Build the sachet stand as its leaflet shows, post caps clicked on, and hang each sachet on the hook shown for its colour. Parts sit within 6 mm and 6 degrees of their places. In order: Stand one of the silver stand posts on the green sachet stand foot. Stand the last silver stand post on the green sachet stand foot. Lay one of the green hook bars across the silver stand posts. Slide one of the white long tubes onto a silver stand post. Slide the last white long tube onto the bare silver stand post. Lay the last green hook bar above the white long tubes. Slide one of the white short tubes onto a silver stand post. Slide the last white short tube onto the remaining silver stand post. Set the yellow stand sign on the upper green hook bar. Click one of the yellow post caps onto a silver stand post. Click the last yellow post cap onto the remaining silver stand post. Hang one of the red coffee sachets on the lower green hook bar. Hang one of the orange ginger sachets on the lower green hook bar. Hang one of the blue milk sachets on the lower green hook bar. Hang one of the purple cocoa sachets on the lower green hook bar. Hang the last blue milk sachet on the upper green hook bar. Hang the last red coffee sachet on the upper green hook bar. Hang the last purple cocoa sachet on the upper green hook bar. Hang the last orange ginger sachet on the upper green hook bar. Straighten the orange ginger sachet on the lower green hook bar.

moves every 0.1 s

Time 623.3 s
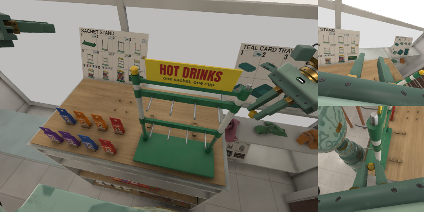C550 R567574305438577488481499598017e628564252 L431539352565532569575486436031e377570264 E512550

R491445503
R485447504499501500500
R481451505
R479461505500501500500
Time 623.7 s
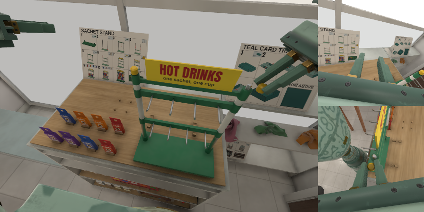C550 R561553307438577489482500598017e625554263 L431539352565532569576486436031e377570264 E512550

R481473505
R489486503
R496495501
hold
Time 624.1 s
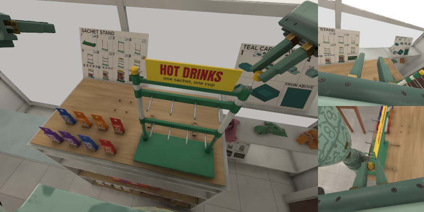C550 R557548308437577489483500598017e621551268 L431539352565532569575486436031e377570264 E512550

hold
hold
hold
R498506500
R496511501
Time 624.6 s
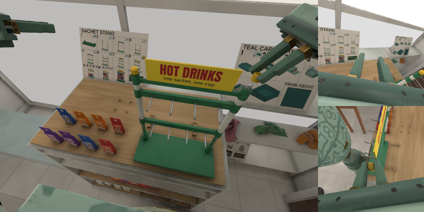C550 R556549308437577489483500598017e621551268 L431539352565532569575486436031e377570264 E512550

R496512501500501500500
R498509501
R500508500
R500507499
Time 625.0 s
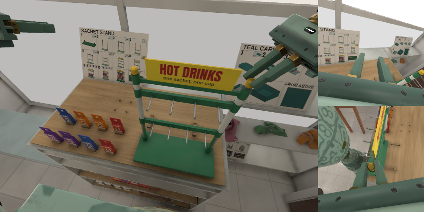C550 R556553309437577490483500599017e621554268 L431539352565532569575486436031e377570264 E512550

hold
hold
hold
R500503500
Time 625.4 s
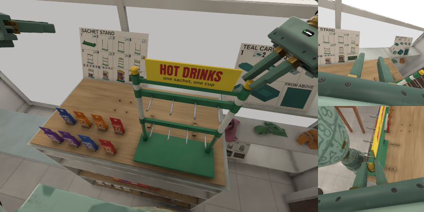C550 R555554309437577490483500599017e621555267 L431539352565532569575486436031e377570264 E512550

R499506499
R499507499
R498509500
R499509501
hold
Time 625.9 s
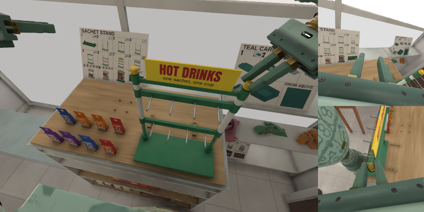C550 R555554309437577490483499599017e621556267 L431539352565532569575486436031e377570264 E512550

R500507501
R500504501
R501500501
R501496500
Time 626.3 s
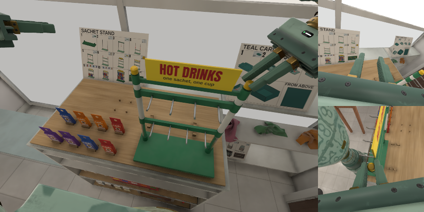C550 R555554309437577490483500599017e621555267 L431539352565532569575486436031e377570264 E512550

hold
R500496499
hold
hold
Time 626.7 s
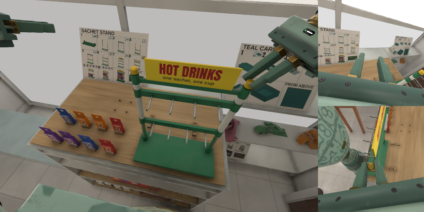C550 R555553309437577490483500599017e621555267 L431539352565532569575486436031e377570264 E512550

R501501503
R502504506500500499514
R502503505
hold
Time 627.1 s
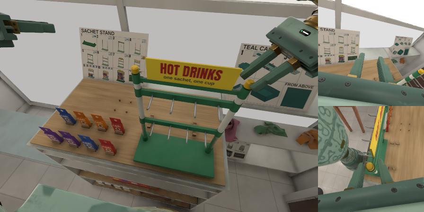C550 R556555311438578490483500599031e621554268 L431539352565532569575486436031e377570264 E512550

hold
hold
hold
R508489501
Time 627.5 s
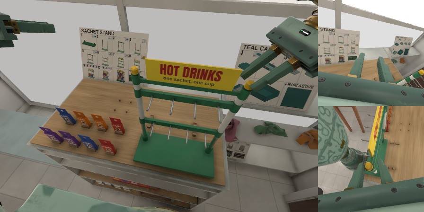C550 R556554311438578490483500599031e621554268 L431539352565532569575486436031e377570264 E512550

R517480503500500501500
R524481503502502504500
R528490502504506508500e513508482
R538498502508511513500
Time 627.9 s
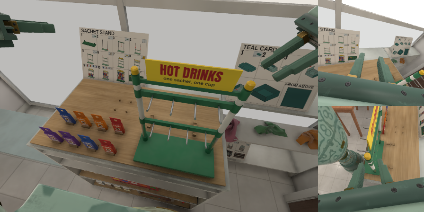C550 R567548312432573497489494599031e625551264 L431539352565532569575486436031e377570264 E512550

R547503502512515518500
R554503502514517518500
R556501503514517515500
R557499504513517510500e510516457
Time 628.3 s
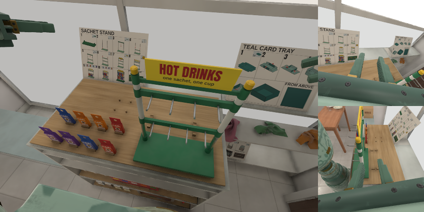C550 R589549313420554527516475596031e633563244 L431539352565532569575486436031e377570264 E512550

R557498504512516507500
R558499502511515505500
R557499501509513503500
R548500500506511501500
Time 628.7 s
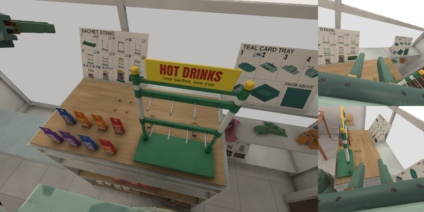C550 R612548313425543550535463586031e635566230 L431539352565532569575486436031e377570264 E512550

R535501500504508500500
R519501500502504500500
hold
hold
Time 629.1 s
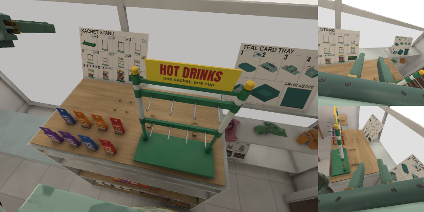C550 R619548313428542555540460583031e636564226 L431539352565532569575486436031e377570264 E512550

hold
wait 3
R500501500
hold
R500500500
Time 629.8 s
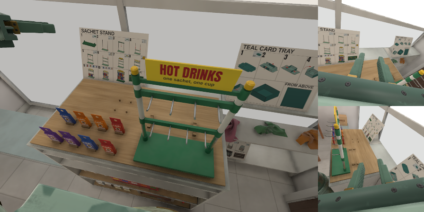C550 R619548313428542555540460583031e636565226 L431539352565532569575486436031e377570264 E512550

hold
B499500500
B491500500
B476500500
L499498496500500500500 B460501500
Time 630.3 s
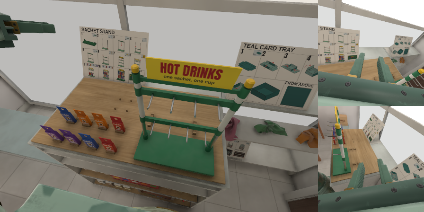C550 R619549313427542554540461583031e636564225 L431540352565533569575485436031e377570262 E512550

B452501500
B452501500
B460500500
B474500500
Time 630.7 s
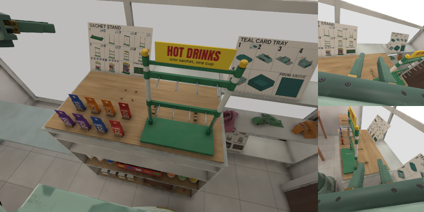C549 R619548313428542555540460583031e637565228 L431539352565532569575486436031e377570265 E512550

hold
hold
hold
hold
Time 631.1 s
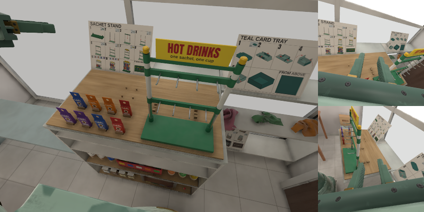C550 R619549313428542555540461583031e636564226 L431540352565533569576485436031e377570263 E512550

hold
hold
hold
hold
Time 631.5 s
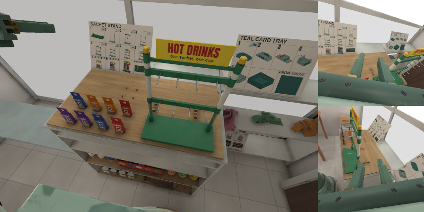C550 R619548313428542555540460583031e636565226 L431539352565533569575486436031e377570264 E512550

hold
hold
L505514496499500501515
L510531493497500503533
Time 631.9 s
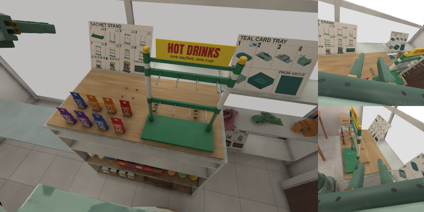C550 R619548313428542555540460583031e636565227 L432541352565533569576486436033e377571263 E512550

L514545490495500507500
L516552489492500510500
L516557488490499512500
L516558488489497512500e500503492
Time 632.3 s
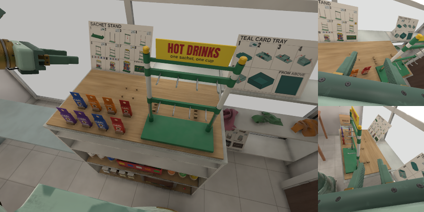C550 R619548313428542555540460583031e636565227 L438562348559548565578489438064e379576258 E512550

L516557487489496512500e501502496
L516555486489495511500e500500498
L516555485489494510500e502502501
L517554483489492510500e504506504
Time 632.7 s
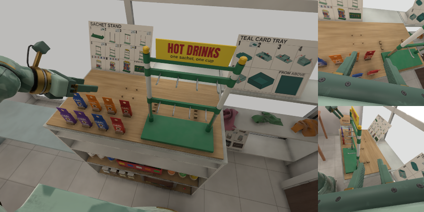C550 R619548313428542555540460583031e636564227 L445586343545566560584493445064e379578257 E512550

L517553482490490509500e509512506
L517552480490488508500e514519506
L517551478490486508500e521527506
L517548477489485507500e527531506
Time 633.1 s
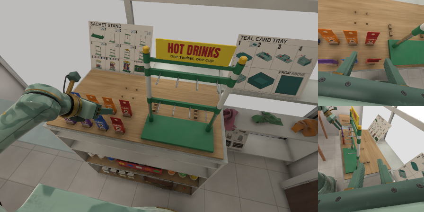C550 R619548313428542555540461583031e636564226 L452609335526579555592497461064e385585259 E512550

L515539479490485506500e528530504
L511529483492487505500
L506515490496492503500
L501505496498497501500
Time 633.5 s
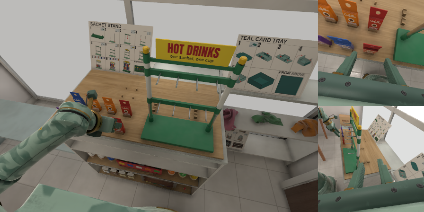C550 R619548313428542555540461583031e636564226 L457621328511586550598501478064e395595260 E512550

hold
hold
L500500500
hold
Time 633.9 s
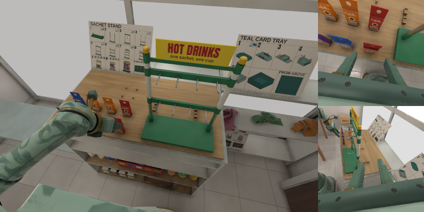C550 R619548313428542555540460583031e636565226 L457622328510587549598500479064e395596260 E512550

L501506503
L502517510
L503524515
L503525515
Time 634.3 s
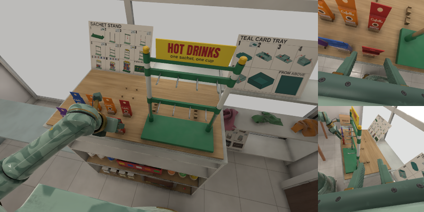C550 R619548313428542555540461583031e636565226 L458629332510587548598500479064e397597260 E512550

L502520512
L502514508
L501508505
hold
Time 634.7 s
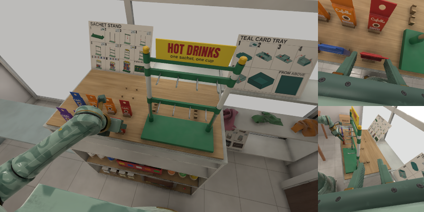C550 R619548313428542555540460583031e636565226 L458634335510587549598500479064e399599260 E512550

hold
hold
L500500499500500500478
hold
hold
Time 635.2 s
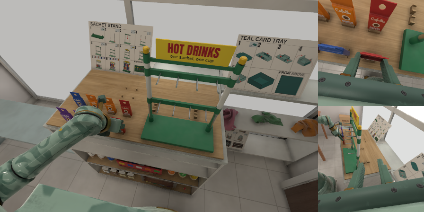C550 R619548313428542555540460583031e636565226 L458635335510587549598500479047e399599260 E512550

hold
hold
L500500500500500500494
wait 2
R500498500 L500498500
R500493499e503487494 L500493500e500495499
R500486499e504476490 L499486500e501488498
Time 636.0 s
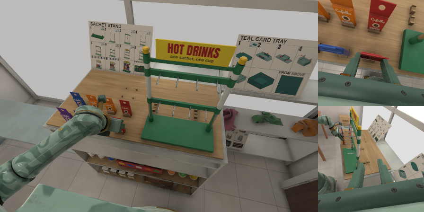C550 R619548313427542555540461583031e637563226 L458634335510587549598500479047e399599260 E512550

R500480499e504468490 L500480500e501481498
R499475499e503466492 L500476499e501478499
R500471500e503464494 L500471500e501477500
R500473500e502468495 L500473500e501478499
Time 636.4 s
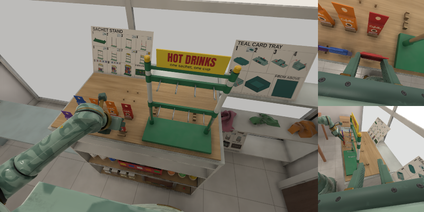C550 R619547315427542555540461583031e639558225 L459633337511587549598500479047e400599262 E512550

R500475500e501470496 L500475500e501478499
R500478500e501472496 L500478499e500478499
R500478500e501473497 L500478500e500478499
R500478500e500475497 L500478500e500479499
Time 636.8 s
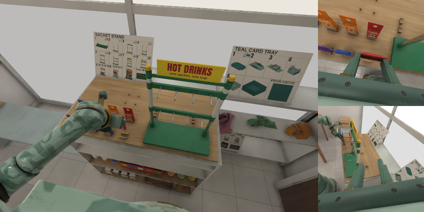C550 R620547316427542555540461583031e639555225 L459633339510587549598500479047e401599263 E512550

R499479500e500476498 L500479500e501479498
R500479500e500475498 L500478500e500478498
R500478500e501473497 L499478500e500477499
R500477500e501473497 L499478500e500478499
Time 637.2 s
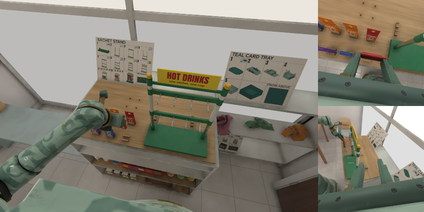C550 R620547317427542555540461583031e640554225 L459633340511587549598500479047e402600264 E512550

R500478500e501474498 L500479499e500479499
R500479500e501475498 L500478499e501479499
R500481500e501475497 L500480500e501479498
R500486500e500477496 L500486500e501481497
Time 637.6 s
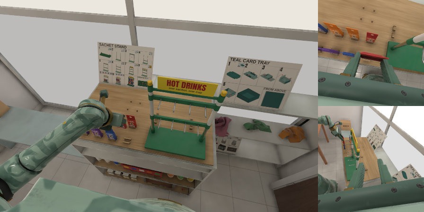C550 R620547318427542555540460583031e640552225 L459633340511587549598500479047e402600264 E512550

R500492500e501485497 L500493500e501489498
hold
hold
L500499500
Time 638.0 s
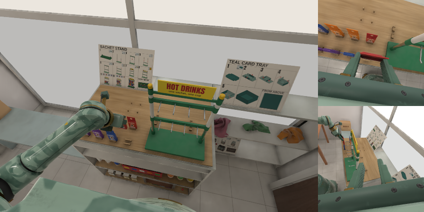C550 R620549318427542555540461583031e640552224 L459635340511587549598500479047e402600264 E512550

hold
hold
L509503497
L522509494
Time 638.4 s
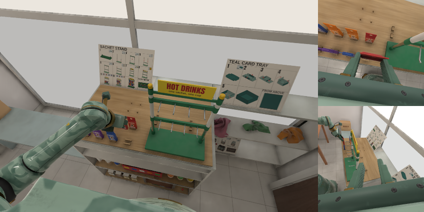C550 R620548318427542555540460583031e641552224 L462636340511587549598500478047e403601264 E512550

R500500499 L535516491
L544519489
L548520487
L549521487500499500500
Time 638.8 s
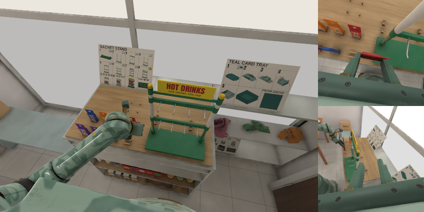C550 R620549318427542555540460583031e640552224 L480644335510587548598501479047e417608263 E512550

L548522487
L548521486
L541518488e528506500
L532514491
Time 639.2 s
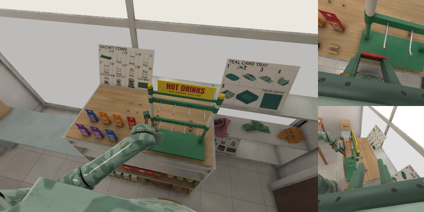C550 R620549318427542555540460583031e640552224 L498653330509587549598501480047e432613262 E512550

L519509494
L508504497
hold
hold
hold
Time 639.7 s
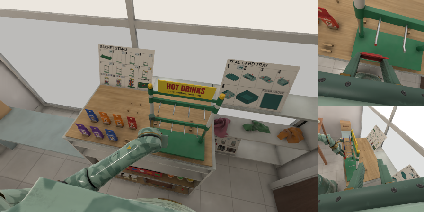C550 R620549318427542555540460583031e640552224 L502655329510587548598501479047e436613262 E512550

hold
L501501509500500499500
L503503518
L504505520
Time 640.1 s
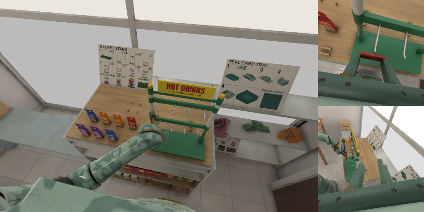C550 R620549318427542555540460583031e640552224 L502656334510587548598500479047e437613265 E512550

L504505518
L504503517
L503501518
L503501515
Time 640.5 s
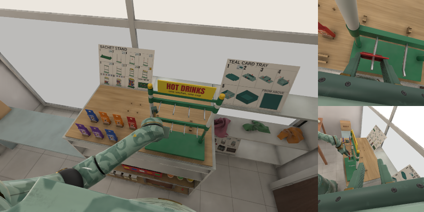C550 R620549318427542555540460583031e640552224 L504657341510587548598500480047e440611270 E512550

L502502511500500500510
L501501506500500500504
hold
hold
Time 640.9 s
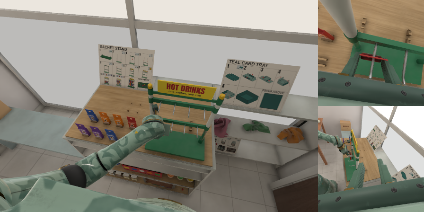C550 R620549318427542555540460583031e640552224 L505658344510587548598500479051e442611272 E512550

hold
hold
hold
L498486492
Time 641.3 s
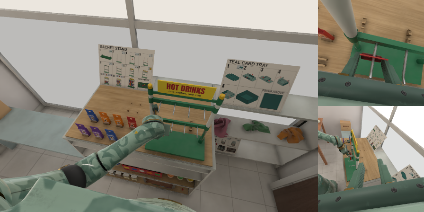C550 R620549318427542555540461583031e640552224 L504657343510587548598500480051e442611272 E512550

L496473484e494503491
L492468483
L486472487501500500513
L471481498502500500500
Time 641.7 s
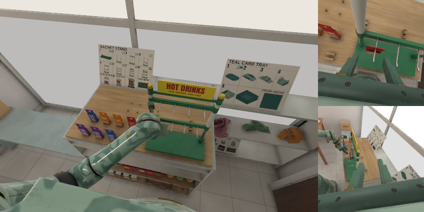C550 R620549318427542555540460583031e640552224 L500645337511586549598499479064e438612268 E512550

L456490508502500500500
L447500517502500500500
L445509520502500500500e452486502
L446516522502500500500
